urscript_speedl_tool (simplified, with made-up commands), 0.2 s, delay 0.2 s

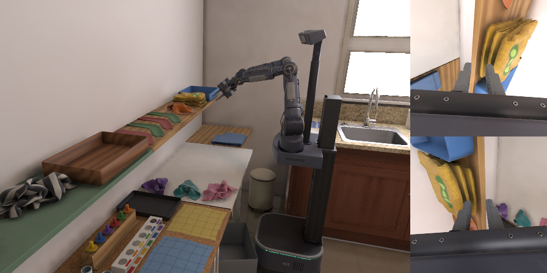R 107 425 2150, -76 64 -5, 64 75 -16, 24. L 81 424 2039, -65 64 40, -64 -75 16, 24. Base. Camera 1670, 0 33 94, 100 -1 0

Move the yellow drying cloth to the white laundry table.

right: speedl(in_tool([0.022, 0.190, 0.064, -0.54, 0.19, 0.14]), a=5)
right: rq_move(185)
left: speedl(in_tool([0.070, -0.183, 0.057, 0.56, 0.10, -0.06]), a=5)
left: rq_move(185)
set_base([0.000, 0.000, 0.00])
